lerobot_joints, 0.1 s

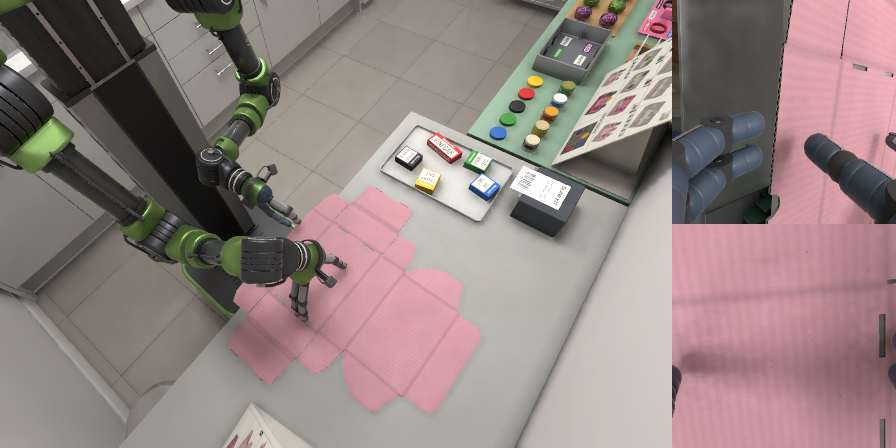R joints -14 19 103 36 -98 112, 578 -36 33, 21 -1 -98, 2 -100 1, 126, tips 0 -75 146, 12 74 147, -12 74 147. L joints -62 -22 127 -78 -75 -116, 390 59 23, 65 21 -73, 74 1 67, 25, tips 0 22 145, 12 -20 147, -12 -20 147. Torso joints 556. Base. Camera 850 -193 844, -38 33 -87, 76 64 -9
{"right_j1.pos": -14.5, "right_j2.pos": 18.6, "right_j3.pos": 103.4, "right_j4.pos": 35.8, "right_j5.pos": -98.2, "right_j6.pos": 111.7, "right_grip.pos": 100, "right_thumb_x.pos": 0.0, "right_thumb_y.pos": -74.9, "right_thumb_z.pos": 145.6, "right_index_x.pos": 11.5, "right_index_y.pos": 73.7, "right_index_z.pos": 146.7, "right_middle_x.pos": -11.5, "right_middle_y.pos": 73.7, "right_middle_z.pos": 146.7, "left_j1.pos": -62.1, "left_j2.pos": -21.8, "left_j3.pos": 127.0, "left_j4.pos": -77.9, "left_j5.pos": -74.5, "left_j6.pos": -116.4, "left_grip.pos": 20, "left_thumb_x.pos": 0.0, "left_thumb_y.pos": 21.5, "left_thumb_z.pos": 145.1, "left_index_x.pos": 11.5, "left_index_y.pos": -20.5, "left_index_z.pos": 146.8, "left_middle_x.pos": -11.5, "left_middle_y.pos": -20.5, "left_middle_z.pos": 146.8, "t1.pos": 555.8, "forward.pos": 0.0, "left.pos": 0.0, "turn_left.pos": 0.0}

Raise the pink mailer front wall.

{"right_j1.pos": -14.5, "right_j2.pos": 17.3, "right_j3.pos": 101.8, "right_j4.pos": 35.6, "right_j5.pos": -95.9, "right_j6.pos": 110.0, "right_grip.pos": 100, "right_thumb_x.pos": 0.0, "right_thumb_y.pos": -74.8, "right_thumb_z.pos": 145.6, "right_index_x.pos": 11.5, "right_index_y.pos": 73.6, "right_index_z.pos": 146.8, "right_middle_x.pos": -11.5, "right_middle_y.pos": 73.6, "right_middle_z.pos": 146.8, "left_j1.pos": -62.4, "left_j2.pos": -21.9, "left_j3.pos": 126.5, "left_j4.pos": -78.1, "left_j5.pos": -74.7, "left_j6.pos": -115.6, "left_grip.pos": 20, "left_thumb_x.pos": 0.0, "left_thumb_y.pos": 21.7, "left_thumb_z.pos": 145.2, "left_index_x.pos": 11.5, "left_index_y.pos": -20.9, "left_index_z.pos": 146.2, "left_middle_x.pos": -11.5, "left_middle_y.pos": -20.9, "left_middle_z.pos": 146.2, "t1.pos": 555.8, "forward.pos": 0.0, "left.pos": 0.0, "turn_left.pos": 0.0}
